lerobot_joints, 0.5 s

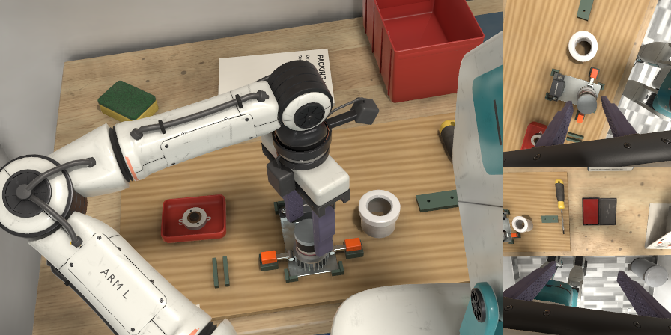R joints 135 40 -84 99 -47 115 -109, 326 -180 263, 0 0 -100, 0 -100 0, 128. L joints 126 50 -101 122 118 -93 14, 343 193 89, -1 0 -100, -82 -57 0, 60. Torso joints 279. Camera -187 160 871, 63 12 -77, 5 -99 -11
{"right_j1.pos": 134.8, "right_j2.pos": 40.4, "right_j3.pos": -84.4, "right_j4.pos": 99.4, "right_j5.pos": -47.1, "right_j6.pos": 115.3, "right_j7.pos": -109.0, "right_grip.pos": 100, "left_j1.pos": 125.7, "left_j2.pos": 50.5, "left_j3.pos": -101.0, "left_j4.pos": 122.0, "left_j5.pos": 118.1, "left_j6.pos": -92.8, "left_j7.pos": 14.4, "left_grip.pos": 47, "t1.pos": 279.1}

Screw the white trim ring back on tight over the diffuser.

{"right_j1.pos": 134.7, "right_j2.pos": 40.4, "right_j3.pos": -84.4, "right_j4.pos": 99.6, "right_j5.pos": -47.1, "right_j6.pos": 115.2, "right_j7.pos": -108.9, "right_grip.pos": 100, "left_j1.pos": 130.1, "left_j2.pos": 40.3, "left_j3.pos": -104.1, "left_j4.pos": 112.9, "left_j5.pos": 122.7, "left_j6.pos": -90.4, "left_j7.pos": 42.7, "left_grip.pos": 62, "t1.pos": 280.0}
